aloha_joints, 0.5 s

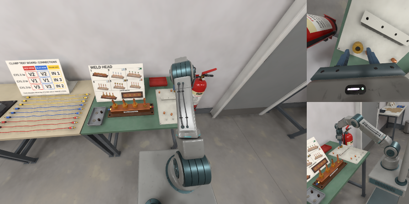R joints -3 55 -22 68 20 61 -52, 700 -97 49, 0 0 -100, -53 85 0, 52. Torso joints 497. Base. Head -2 50. Camera 1 147 678, 65 -3 -76, -4 -100 0
[-0.049, 0.958, -0.379, 1.181, 0.355, 1.065, -0.907, 0.47, 0.497, 0.000, 0.000, 0.000, -0.043, 0.866]

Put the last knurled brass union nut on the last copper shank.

[-0.043, 0.995, -0.365, 1.194, 0.362, 1.012, -0.911, 0.47, 0.497, 0.000, 0.000, 0.000, -0.041, 0.866]
